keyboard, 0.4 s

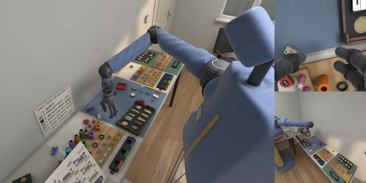R -141 984 934, 0 100 0, 74 0 -68, 54, tips 0 -38 177, 15 38 178, -15 38 178. Base. Camera 1901, 5 63 77, 100 -7 0

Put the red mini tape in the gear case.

> a39 r9 s5 e36 x1
